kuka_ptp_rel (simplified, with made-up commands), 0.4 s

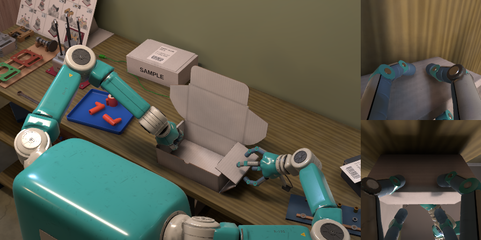R joints 58 68 -52 97 134 -57 -113, 484 -186 85, -1 85 -53, -71 37 60, 60, tips 0 -36 123, 37 0 123, 0 37 123, -37 0 123. L joints 108 42 -104 115 61 -67 -29, 498 106 41, 55 3 -83, 58 71 41, 16, tips 0 19 124, 19 0 123, 0 -11 123, -10 0 124. Torso joints 326. Base. Camera -624 -695 1296, 63 43 -64, 56 -83 -1

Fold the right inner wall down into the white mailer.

R: PTP_REL {A1 9.29, A2 -1.91, A3 -5.53, A4 3.05, A5 -9.38, A6 0.07, A7 13.09}
R: GRIP(60.1)
L: PTP_REL {A1 0.01, A2 -0.04, A3 -0.01, A4 0.05, A5 -0.03, A6 -0.03, A7 0.09}
L: GRIP(0.0)
L: SET_thumb({thumb_x 0.0, thumb_y -32.0, thumb_z -23.3})
L: SET_index({index_x -40.4, index_y 0.0, index_z -34.3})
L: SET_middle({middle_x 0.0, middle_y 41.1, middle_z -39.6})
L: SET_ring({ring_x 34.5, ring_y 0.0, ring_z -38.5})
